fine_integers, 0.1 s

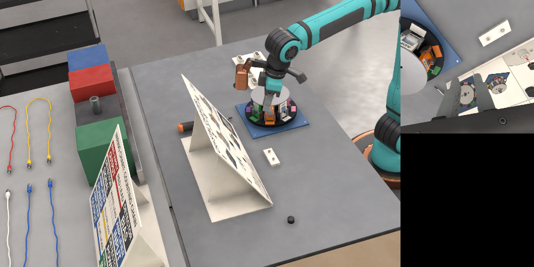R 583 273 1019, 26 -1 -97, 5 100 0, 22. Camera 631 1679 2041, 10 -78 -62, -99 -3 -12
58317,27317,101902,721,28813,-71,2233

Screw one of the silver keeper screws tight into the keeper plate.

58599,30970,99877,5455,29595,-371,2233
